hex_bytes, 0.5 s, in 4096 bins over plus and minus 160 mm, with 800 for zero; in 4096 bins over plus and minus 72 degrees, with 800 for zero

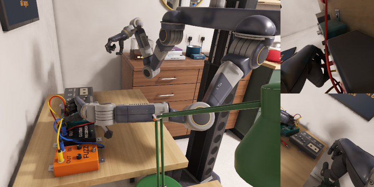R -141 253 1061, -15 95 -27, -86 -26 -43, 14, tips 17 27 107, 17 68 107, 6 44 74, -10 40 66, -21 39 60. L -285 411 632, -92 39 -3, 5 4 -100, 0, tips 14 -36 105, 19 -58 108, 6 -45 64, -10 -43 57, -22 -41 51. Base. Camera 475, 2 42 91, 100 -6 0

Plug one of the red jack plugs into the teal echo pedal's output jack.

8007FD805804803800D998008008008008008008008008008008008008008008008237D86297EE8247CCD7A7F691C86B7D46F786E80080985280280F852807811841800800800
